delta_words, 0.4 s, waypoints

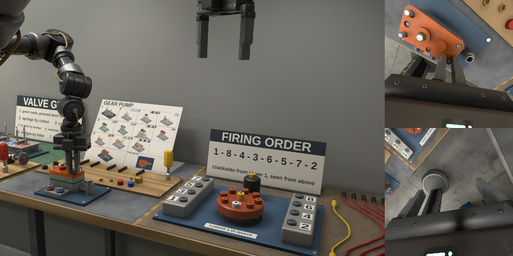R 58 -2 682, 0 100 0, 61 0 -79, 110. L -390 398 1091, 0 100 0, 100 0 -5, 12. Camera 484, 1 22 98, 100 -3 0

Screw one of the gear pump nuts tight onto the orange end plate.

R near 1 tipaway 0 L right 1 near 2 cw 30 close 4
